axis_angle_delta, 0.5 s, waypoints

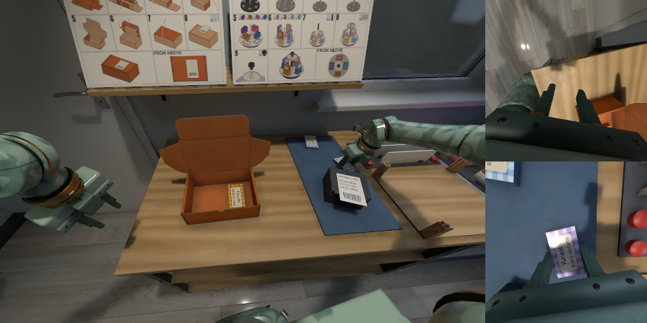R 529 -566 24, 19 0 -98, 0 -100 0, 49. L 435 254 164, 14 1 -99, 82 -57 11, 40. Base. Head -14 46. Camera 179 -20 531, 67 -17 -72, -25 -97 0

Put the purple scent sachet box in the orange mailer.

right position: 0.1 0.0 1.4; gripper: 4.6
left position: 0.1 -0.1 0.0; rotation: 0.37 -0.28 -0.89 0.7; gripper: 3.9
base: 0.0 0.0 0.0
